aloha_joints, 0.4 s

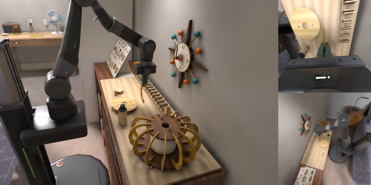R joints -6 29 91 1 60 -84, 516 -14 200, 0 1 -100, 100 -1 0, 5. Torso joints 469. Base. Camera 196 -855 655, 28 82 -49, 95 -31 4
[-0.107, 0.509, 1.589, 0.013, 1.046, -1.465, 0.04, 0.469, 0.000, 0.000, 0.000]

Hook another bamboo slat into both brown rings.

[0.149, 0.502, 1.639, 0.000, 1.000, -2.132, 0.00, 0.469, 0.000, 0.000, 0.000]
